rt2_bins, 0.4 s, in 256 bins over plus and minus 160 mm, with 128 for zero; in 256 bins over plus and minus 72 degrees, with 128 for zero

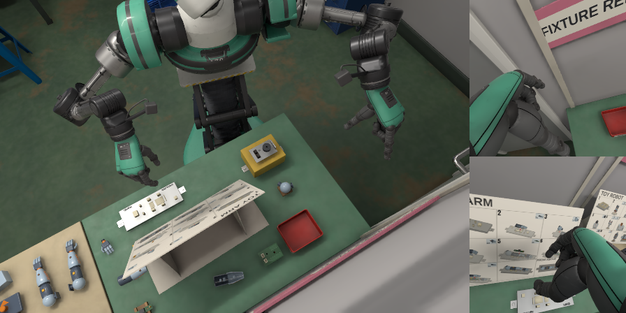R 447 -239 295, 6 26 -96, 98 -21 0, 26, tips 15 18 124, 15 75 125, 6 43 74, -10 40 66, -21 39 60. L 532 297 384, 20 -19 -96, -88 -47 -9, 72, tips 15 12 123, 15 -106 124, 6 -44 74, -10 -40 66, -21 -39 60. Base. Camera 797 -52 1070, -40 4 -91, 22 97 -6

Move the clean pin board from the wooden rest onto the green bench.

0 128 128 128 128 128 128 187 128 128 128 128 128 128 128 128 128 128 128 128 128 128 128 94 74 75 126 129 131 65 128 128 128 128 128 128 128 128 128 128 128 128 128 128 128 128 128 128
